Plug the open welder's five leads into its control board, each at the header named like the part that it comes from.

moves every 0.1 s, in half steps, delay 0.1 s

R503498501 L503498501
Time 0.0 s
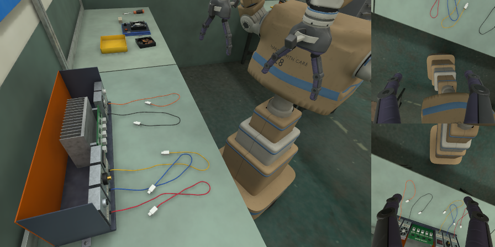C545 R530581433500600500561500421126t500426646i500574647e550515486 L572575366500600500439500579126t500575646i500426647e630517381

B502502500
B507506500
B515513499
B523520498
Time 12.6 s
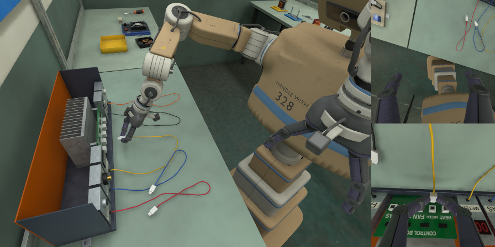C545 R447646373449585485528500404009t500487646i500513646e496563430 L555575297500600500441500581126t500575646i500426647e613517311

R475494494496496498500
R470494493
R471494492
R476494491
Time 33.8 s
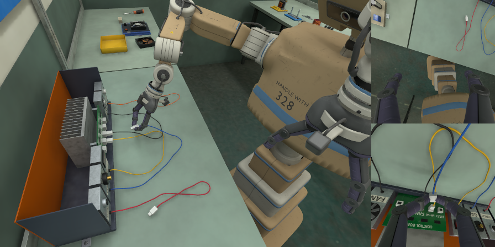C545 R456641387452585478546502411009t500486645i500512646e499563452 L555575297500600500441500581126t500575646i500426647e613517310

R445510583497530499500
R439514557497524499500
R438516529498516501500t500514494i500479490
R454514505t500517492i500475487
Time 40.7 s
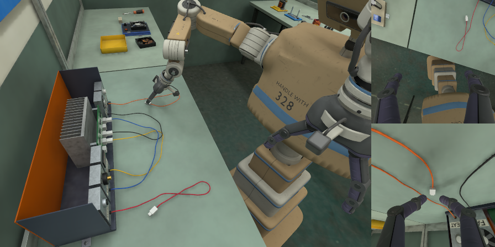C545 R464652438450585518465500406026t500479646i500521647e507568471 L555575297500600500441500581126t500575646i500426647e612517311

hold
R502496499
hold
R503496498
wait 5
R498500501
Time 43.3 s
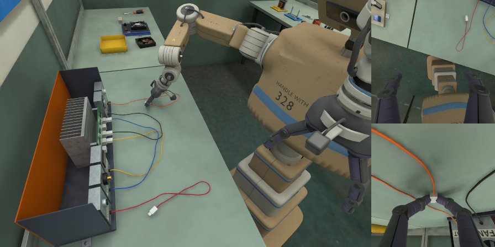C545 R461660440451585519464500407008t500488645i500513646e506573471 L555575297500600500441500581126t500575646i500426647e612517310

R502484499t500513494i500478489
R503466498t500512495i500480491
R504440495500498500500
R503422486500496500500
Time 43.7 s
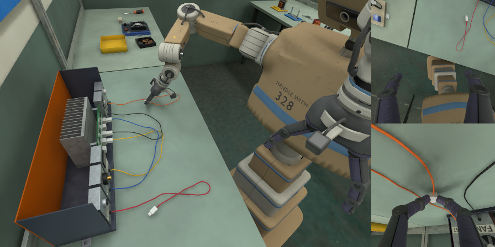C545 R461654440451585518465500406009t500487645i500513646e507572473 L555575297500600500441500581126t500575646i500426647e612517310

R501418460501490502500t500515494i500478490e493454476
R501430429501482502500t500518492i500474487e482438452
R501456403500476500500t500517492i500475488
R503482390502474499500t500513494i500480491
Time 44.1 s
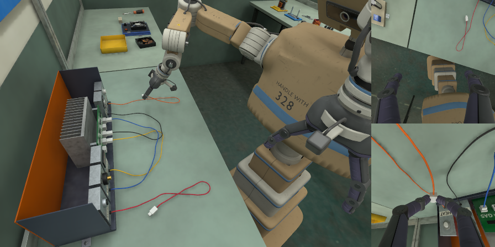C545 R461640427448585512476500403009t500487645i500513646e505562465 L555575296500600500441500581126t500575646i500426647e612517310

R501496384502472499500
R501500384500470500500
R502500386498468501500t500515493i500478489
R502500386498470501500t500518491i500474486e486490424
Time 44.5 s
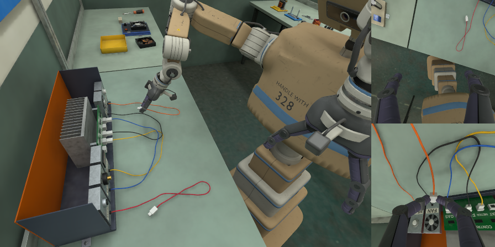C545 R460641403447585502496501400009t500487645i500513646e499558448 L555575297500600500441500581126t500575646i500426647e612517311

R501498384497470499500t500520490i500470483e491490424
R500500385500470500500t500523488i500466480
R492504388500470500500t500525486i500463477
R481508392498472501500t500528484i500460473
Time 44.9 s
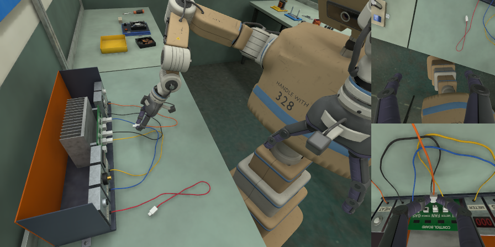C545 R459642378448585491518501402008t500488645i500513646e498557431 L555575296500600500441500581126t500575646i500426647e612517310

R466512418498480501500
R454516441498488501500
R460514469498494501500
R473508486
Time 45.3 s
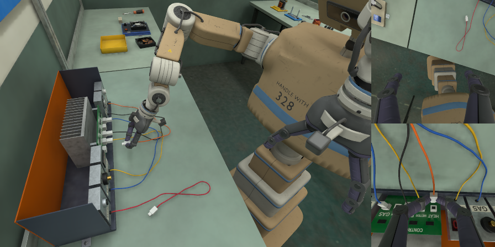C545 R451645364449585486528500404008t500488645i500513646e497562421 L554575297500600500441500581126t500575646i500426647e612517311

R487500498t500525486i500462476
Rt500520490i500470483
R501496502t500514494i500478490
Rt500512495i500480491
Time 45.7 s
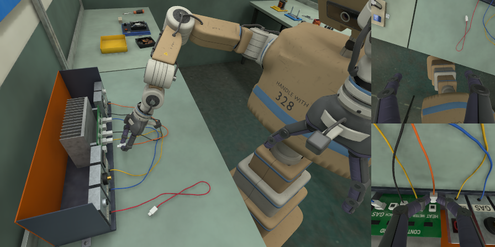C545 R449646363449585485528500404009t500488645i500513646e497563421 L555575297500600500441500581126t500575646i500426647e613517311

hold
Rt500513494
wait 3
R491496496499500498500
R478494495498498497500
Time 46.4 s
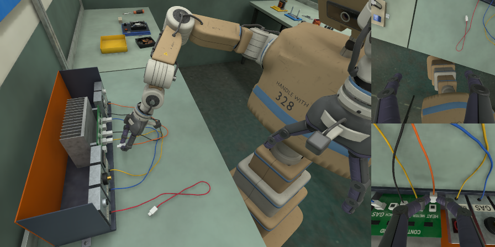C545 R449646363449585485528500404009t500487646i500513646e497563421 L555575297500600500441500581126t500575646i500426647e613517310

R471494492
R474496492
R479496492
R482496494
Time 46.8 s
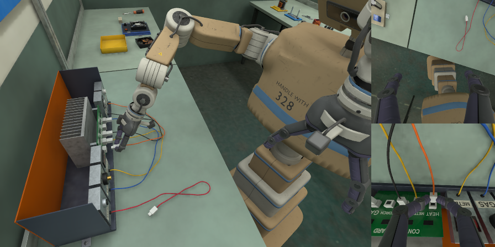C545 R443646362451586484529499404009t500487646i500513646e497564419 L555575297500600500441500581126t500575646i500426647e613517310

R485496495
R485498495
R485498495
R485496495t500516492i500476488
